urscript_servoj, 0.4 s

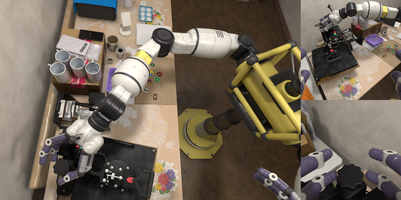R joints 95 23 -83 62 -116 39 -62, 1168 -138 386, 84 34 -42, 37 -93 -1, 83, tips 29 -55 235, 29 54 234, -29 49 234, -29 -47 232. L joints 74 51 -16 116 -76 87 -87, 596 275 602, 44 -77 -46, -88 -47 -6, 202, tips 29 117 235, 29 -117 234, -29 -117 234, -29 117 234. Torso joints 538. Camera 954 -24 1245, -29 -25 -92, -89 43 16
servoj([1.6518, 0.3961, -1.4454, 1.0780, -2.0236, 0.6733, -1.0798]) # right
rq_move(150) # right
set_thumb([0.029, -0.055, 0.235]) # right
set_index([0.029, 0.054, 0.234]) # right
set_middle([-0.029, 0.049, 0.234]) # right
set_ring([-0.029, -0.047, 0.232]) # right
servoj([1.2875, 0.8868, -0.2723, 2.0316, -1.3227, 1.5174, -1.5166]) # left
rq_move(0) # left
set_thumb([0.029, 0.117, 0.235]) # left
set_index([0.029, -0.117, 0.234]) # left
set_middle([-0.029, -0.117, 0.234]) # left
set_ring([-0.029, 0.117, 0.234]) # left
set_torso([0.538])

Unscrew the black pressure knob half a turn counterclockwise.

servoj([1.7019, 0.3106, -1.5323, 1.1142, -2.3725, 0.9094, -0.5692]) # right
rq_move(149) # right
set_middle([-0.029, 0.054, 0.234]) # right
set_ring([-0.029, -0.054, 0.235]) # right
servoj([1.2940, 0.8846, -0.2748, 2.0280, -1.3225, 1.5201, -1.5154]) # left
set_torso([0.536])
